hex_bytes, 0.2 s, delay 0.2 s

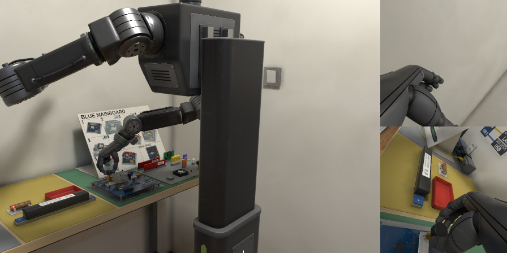R -305 442 1238, 0 100 1, -94 0 -33, 18, tips 13 22 104, 20 53 105, 5 54 105, -9 36 47, -18 35 42. L -447 24 1314, 74 -17 65, 67 27 -69, 81, tips 13 10 103, 18 -89 104, 3 -89 105, -11 -90 102, -24 -88 86. Base. Camera 1330, 0 21 98, 100 -2 0

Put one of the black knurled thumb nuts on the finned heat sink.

8077F9835800800800F43800800800800800800800800800800800800800800800800800800800800800000800800800800800800800800800800800800800800800800800800
